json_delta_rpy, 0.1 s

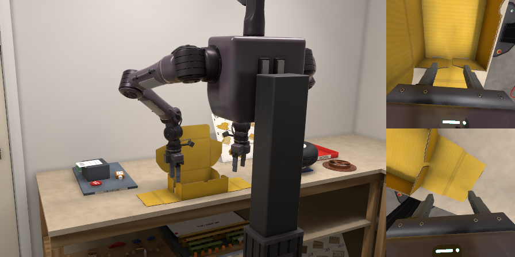R 426 -215 102, 7 0 -100, 51 -86 4, 75. L 459 102 84, 0 -5 -100, -100 3 0, 56. Base. Camera -1006 746 664, 87 -44 -22, -44 -90 1

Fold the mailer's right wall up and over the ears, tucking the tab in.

{"right": {"position": {"x": 5.1, "y": -17.2, "z": -9.0}, "rotation": {"roll": 0.2, "pitch": -0.3, "yaw": -3.5}}, "left": {"grip": 0.52}}
